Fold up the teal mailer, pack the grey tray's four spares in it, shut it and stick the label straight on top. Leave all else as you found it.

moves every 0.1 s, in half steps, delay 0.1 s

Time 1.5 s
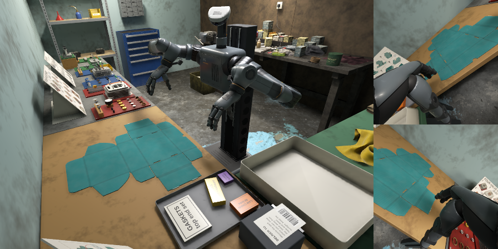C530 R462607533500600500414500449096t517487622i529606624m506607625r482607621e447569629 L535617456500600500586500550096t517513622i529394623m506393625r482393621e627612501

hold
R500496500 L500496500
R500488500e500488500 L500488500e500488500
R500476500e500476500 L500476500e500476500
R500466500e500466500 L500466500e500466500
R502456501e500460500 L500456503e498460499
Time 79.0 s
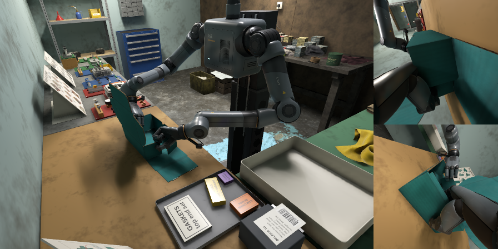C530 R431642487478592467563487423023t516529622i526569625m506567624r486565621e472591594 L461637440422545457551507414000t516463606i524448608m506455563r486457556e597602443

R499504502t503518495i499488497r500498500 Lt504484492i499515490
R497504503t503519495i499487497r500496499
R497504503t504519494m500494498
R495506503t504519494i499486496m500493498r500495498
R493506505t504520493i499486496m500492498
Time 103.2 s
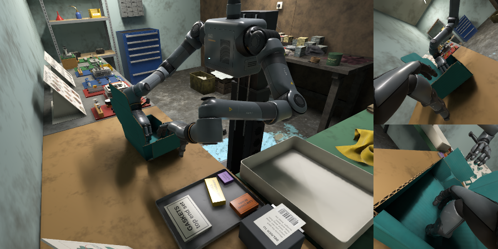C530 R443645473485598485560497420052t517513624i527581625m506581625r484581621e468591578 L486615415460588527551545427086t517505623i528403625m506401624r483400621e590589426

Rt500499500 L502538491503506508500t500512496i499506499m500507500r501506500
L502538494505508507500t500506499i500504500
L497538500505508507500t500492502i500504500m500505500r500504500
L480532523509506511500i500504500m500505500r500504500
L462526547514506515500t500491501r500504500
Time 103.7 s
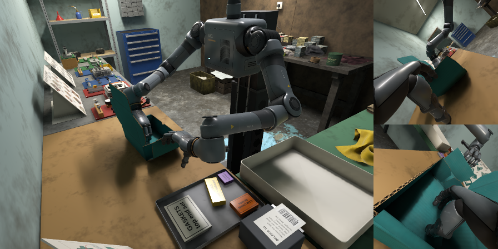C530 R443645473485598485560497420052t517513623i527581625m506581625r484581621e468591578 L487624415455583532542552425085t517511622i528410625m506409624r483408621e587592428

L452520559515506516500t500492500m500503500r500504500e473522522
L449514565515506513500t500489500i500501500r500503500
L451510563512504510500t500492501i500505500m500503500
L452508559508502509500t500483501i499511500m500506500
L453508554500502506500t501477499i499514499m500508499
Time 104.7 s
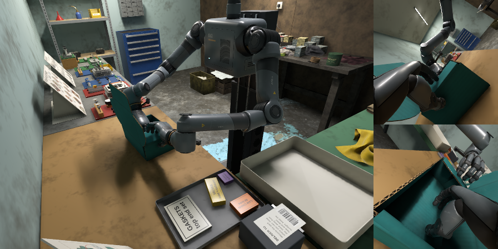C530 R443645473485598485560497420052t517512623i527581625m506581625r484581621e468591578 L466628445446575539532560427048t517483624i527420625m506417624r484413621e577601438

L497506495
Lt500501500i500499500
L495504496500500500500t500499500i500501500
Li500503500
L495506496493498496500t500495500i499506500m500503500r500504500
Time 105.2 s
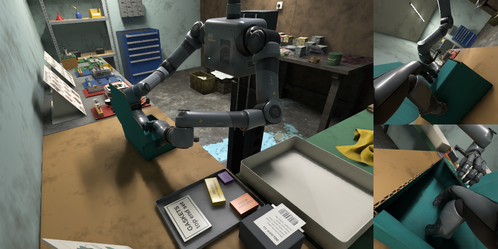C530 R443645473485598485560497420052t517512623i527581625m506581625r484581621e468591578 L464628447447577534533556424066t517494623i528408624m506414624r484413621e577601438

L493510496482494490500i499507500
Ri501514500 L488512495475490486500t500499500i499508500m500505500r500505500
L487512497473490485500i500502500m500505500r500505500e507486480
L489516498473490485500m500505500r500505500e504486480
L489520498472488486500m500505500r500505500
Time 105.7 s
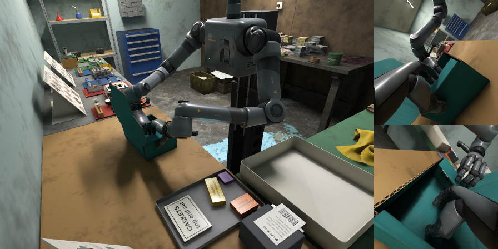C530 R443645473485598485560497420052t517512623i527581625m506581625r484581621e468591578 L463630447452586517542540418058t517491623i527415624m506419624r484419621e579599435

L488526495472488486500m500505500r500505500
L491536492474490488500t500495500i500504501m500501500r500502500
L494542489481492491500t500492500i500506501
L498540487490496496500
Ri501513499 L500532484t500494500i500505500m500502500r500501500
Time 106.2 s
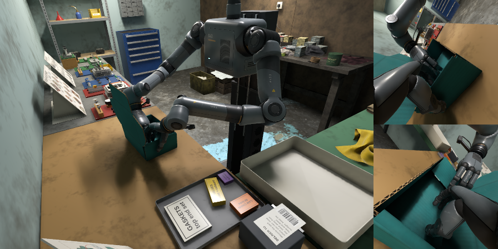C530 R443645473485598485560497420052t517512623i527581625m506581625r484581621e468591578 L461637446462592492553515417052t517488623i527416625m506422624r485424621e578598433

L501520487t500495500i500505500m500503500r500503500
L499514489t500496500m500504500
Rt500500501 L499510489t500496500i500505500m500504500r500504500
Ri501512501 L501508487t500495499i500505499m500504499r500504500
L501508487t501494499i499506499m500505499
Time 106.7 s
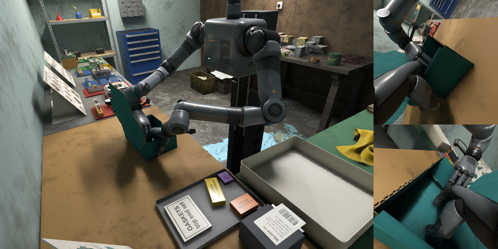C530 R443645473485598485560497420052t517512623i527582624m506581625r484581621e468591578 L462641444462592490553513417041t517480623i526421625m506425624r485427621e579598434

Rt499500500 L500510484t501494499i499507499m500506499r500503500
L502510483t501494499i499507499r500502499
R503536500 L502508483t500494499i499508499m500507499r500503499
Ri501511501 Lt500494499i499509499m500507499
Lt500494499i499509499m500507499
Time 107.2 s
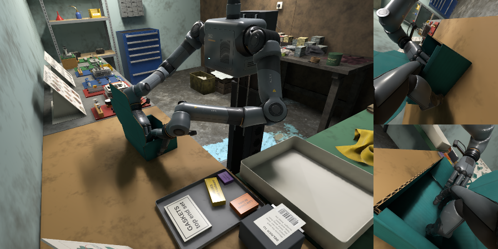C530 R443645473485598485560497420052t517513624i527583624m506581625r484581621e468591578 L463642443462592490553513416031t518473622i526424624m506427624r485430621e579598433

Ri501507501 Lt500494499i499509499m500507499
Rt501500500 Lt501492498m500507499r500501500
Rt501505500i500499500m500498500 Lt501490498i499509499m500507499r500501500
Rt501509499i500495499m500497499 Lt501488497i499509498m500507498
Rt501514498i499492499m500496499 Lt502487497i499510498m500508498r500501500
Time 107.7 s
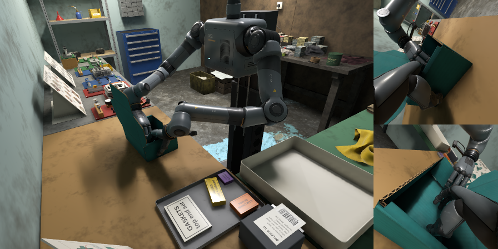C530 R443645472485598484560496420053t516513623i527586625m506581625r484581621e468591577 L463642442462592490553513417024t517470622i526429624m506431624r486432620e580598433

Rt502513499 Lt502487496i499511498m500509498r500501500
R499536510t501506500m500499501 Lt502487496i499511498r500502500
R498538511t501497501m500501501 L494502498t502486495i499512497m500510497
Rt500494501 L494502498t503485495i499512497m500510497r500502500
R497538513t500493501i500496501m500502500 L493502499t503483495i499512497m500510497r500502500
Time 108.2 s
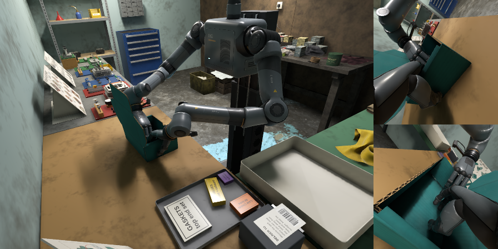C530 R444645471485598484560497420039t517525622i527583624m506578625r484581621e468591577 L464643441462592490554513417018t517467621i525432624m506433625r486434620e580598433

Rt500492501i500497501 L494506498497500503500
Rt500491501i500498501m500502500 L497514497495500506500t503481494i499512497m500510497r500503499
L498520496494500510500t503480492i499513496m500511496
Ri500498501 L498526496494500510500t504481493r500503499
R495540512t501494501 L497530495494500510500t504483494
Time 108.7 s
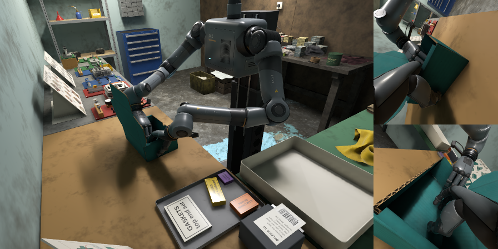C530 R444645471485598484560497420045t516520623i527583624m506580625r484581621e468591577 L464643441457589487553513416011t516463621i525436624m506436625r486436620e582598434

R495542512 L497536495492500509500t503484494i499511497
R496542510 L498540493493500508500
L501544493495502509500
L501544493m500505498
R496544510 Li500505498
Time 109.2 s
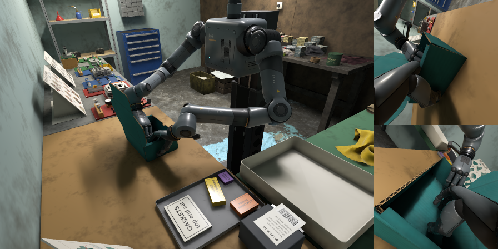C530 R444645471484597484560497420047t516519623i527584624m506580625r484581621e469591577 L464644441453586481554512416005t517463621i525441623m506441623r486438620e584599436

Ri500497500 Lt502485495
L501544493499506507500
hold
Lt502487496i500504499
L501544493498506509500t502488496i500503499m500503499
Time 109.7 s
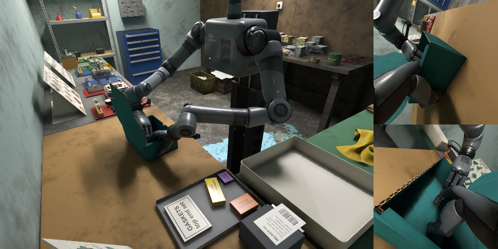C530 R444645472484597484559497420047t516519623i527584624m506580625r484581621e469591577 L464644441453586480555511417004t517462621i525442622m506441623r486438620e584599436

Lt502489496
L502546494496508510500r500500501
Lt502490497i500502499
Lm500502499
L502544494496506510500r500501500
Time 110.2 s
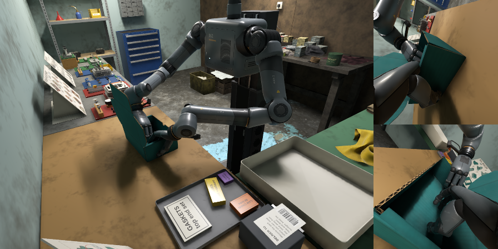C530 R444645472484597484559497420047t516519623i527584624m506580625r484581621e469591577 L464644441451585479554511417005t517463621i525442622m506441623r486438620e585600436

L504544493r500502500
hold
L502544494t501490497
Lr500502500
hold
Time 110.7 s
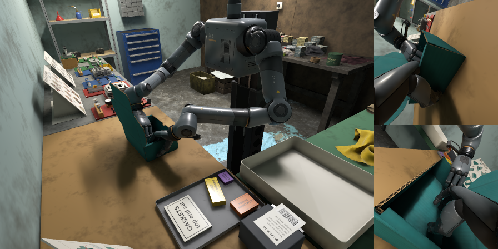C530 R444645472484597485559497420047t516519623i527584624m506580625r484581621e469591577 L464644440451584478555510417005t517463621i525442622m506441623r486440621e585600437

L502544494498508509500
Lr500502499
hold
R496532510508498499500 L502534494498506506500t502482493i500506498m500504498r500503499
R495512509507498498500 L501516496500504500500t503480492i499507498m500505498
R495504506 L500506494500502500500t501490497i500504499m500503499r500502500
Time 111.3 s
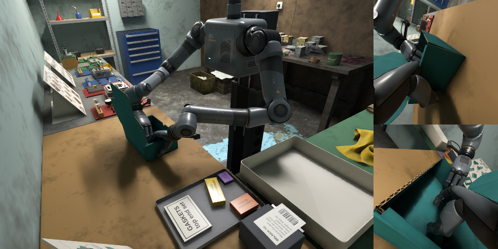C530 R444645472485598485560497420048t516518623i527584624m506580625r484581621e469591577 L464644440453585478555509417005t517463621i525442622m506441623r486441620e585600437

R496502502504500501500t501496500 Lt500501500i500500499m500501500r500501500
Lt500502501i500499500m500499500r500499500
Rt500498500 Lt500503500i500498500m500498500r500498499
Ri500497501 Lt500503500i500498500m500497500r500497500
L501508498502502501500i500498500
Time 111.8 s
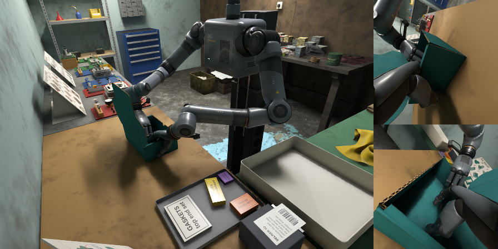C530 R443645472485598487560499420051t517513624i527583624m506580625r484581621e468591578 L464644440453585478554509417009t517465622i525440623m506439624r486439620e585600436

Ri500497501 Lt500502500
Ri500497500 Lt500504501i500497501m500496500r500495500
R498500499500500500500 L498500499500500500500t500505502i500496502
Ri500497499 Lt500505502i500496502m500496501
Li500497501
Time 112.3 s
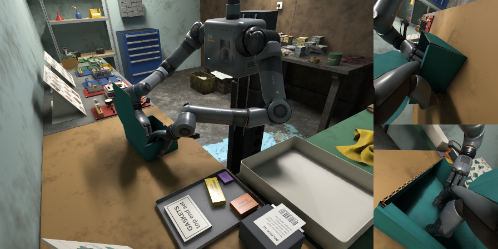C530 R443645472485598487560498420051t517513624i527580625m506580625r484581621e468591578 L463644440453586479554509417017t517470622i525436623m506435624r486434621e585600436

Ri500501500 Lt500502500
L502502501t500501500i500499500m500499500
R503500500 Li500499500
R504500498496500502500i500501500 L503504503500500503500
R504486495t500501500i500499500r500499500 L505498507t500502500i500498500m500498500r500498500
